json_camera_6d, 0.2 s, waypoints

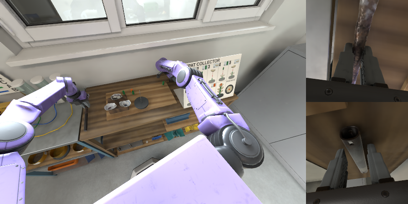R 189 -203 885, 60 32 74, -29 -77 57, 34. L -457 24 701, -2 54 84, 96 -23 16, 17. Camera 620, 0 -59 -81
{"right": {"position": [0.189, -0.203, 0.885], "rotation": [-0.748, 0.552, 0.367, -0.292, -0.771, 0.566], "gripper": 0.034}, "left": {"position": [-0.457, 0.024, 0.701], "rotation": [-0.276, -0.813, 0.513, 0.961, -0.225, 0.161], "gripper": 0.017}}

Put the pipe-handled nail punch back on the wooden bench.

{"right": {"position": [0.189, -0.203, 0.884], "rotation": [-0.754, 0.545, 0.366, -0.293, -0.779, 0.555], "gripper": 0.034}, "left": {"position": [-0.458, 0.044, 0.725], "rotation": [-0.278, -0.809, 0.519, 0.960, -0.221, 0.171], "gripper": 0.007}}
